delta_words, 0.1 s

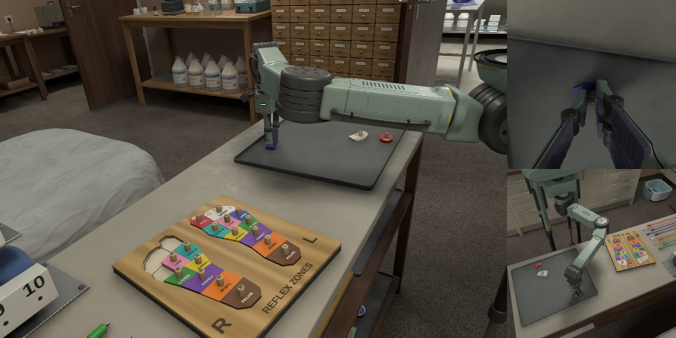R 19 467 1061, 0 100 0, 38 0 92, 10. Base. Camera 503, -3 47 88, 100 7 0

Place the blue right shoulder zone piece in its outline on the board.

R left 2 up 11 near 5 tipaway 0 close 10 B500500500
